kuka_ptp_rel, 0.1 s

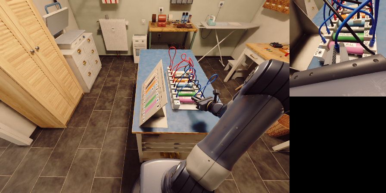R joints 42 40 106 -84 -55 -143, 527 -173 131, 84 34 -42, 39 -92 2, 13. Torso joints 517. Base. Camera 20 154 692, 68 1 -74, 2 -100 0

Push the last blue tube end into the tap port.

PTP_REL {A1 -0.28, A2 0.61, A3 0.05, A4 0.78, A5 -0.11, A6 -0.66}
GRIP(0.0)
